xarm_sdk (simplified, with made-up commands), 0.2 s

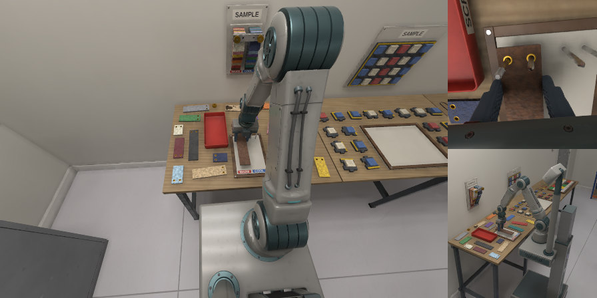R 475 17 56, 4 6 -100, -2 -100 -7, 47. Base. Head -5 56. Camera -6 144 695, 56 -5 -83, -9 -100 0
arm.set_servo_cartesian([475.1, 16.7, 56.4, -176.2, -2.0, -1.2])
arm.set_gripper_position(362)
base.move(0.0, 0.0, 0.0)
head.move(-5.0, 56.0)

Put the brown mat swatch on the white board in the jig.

arm.set_servo_cartesian([474.7, 17.3, 32.7, -178.6, -4.4, -1.1])
arm.set_gripper_position(284)
